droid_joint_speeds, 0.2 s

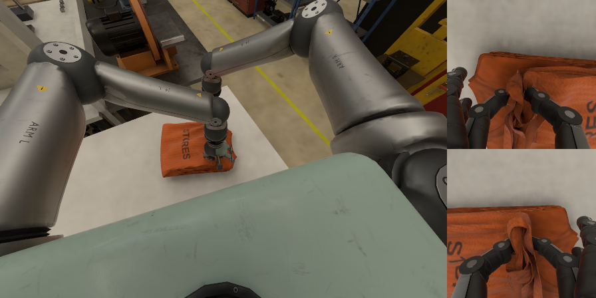R joints 95 17 -122 83 -54 8 -103, 587 -92 117, 5 8 -99, -16 -98 -9, 6, tips 0 -12 145, 23 79 145, 0 11 146, -23 78 145. L joints 94 -6 -117 102 -65 -2 97, 378 -61 114, 1 5 -100, 17 98 5, 3, tips 0 13 146, 23 -78 145, 0 -8 147, -23 -77 145. Torso joints 851. Base. Camera 116 -19 737, 42 -13 -90, -29 -96 0

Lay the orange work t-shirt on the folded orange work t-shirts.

[-0.08, -0.11, -0.06, -0.12, -0.02, -0.04, -0.01, 1.00, 0.000, 0.000, 0.000, 0.000, 0.000, 0.000, 0.000, 0.000, 0.000, 0.000, 0.000, 0.000, -0.12, -0.03, -0.07, -0.10, 0.08, -0.07, -0.07, 1.00, 0.000, 0.000, 0.000, 0.000, 0.000, 0.000, 0.000, 0.000, 0.000, 0.000, 0.000, 0.000, 0.000, 0.000, 0.000, 0.00]
